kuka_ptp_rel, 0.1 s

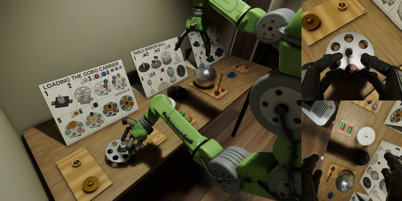R joints -22 70 33 10 122 147 98, 648 38 369, 0 2 -100, 70 71 1, 126, tips 18 -74 147, 18 74 147, -18 74 147, -18 -74 147. L joints 16 -29 63 66 122 99 -62, 452 426 64, 14 52 -84, 97 -26 0, 37, tips 18 27 147, 18 -26 146, -18 -26 147, -18 27 147. Torso joints 789. Base. Camera -61 517 699, 74 -29 -61, -35 -94 2

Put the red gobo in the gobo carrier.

R: PTP_REL {A1 0.01, A2 0.08, A3 -0.13, A4 0.03, A5 0.03, A6 -0.04, A7 0.02}
L: PTP_REL {A1 -0.86, A2 1.71, A3 0.27, A4 -1.44, A5 -1.32, A6 1.84, A7 0.51}
L: GRIP(41.1)
L: SET_middle({middle_x 0.0, middle_y -1.1, middle_z 0.0})
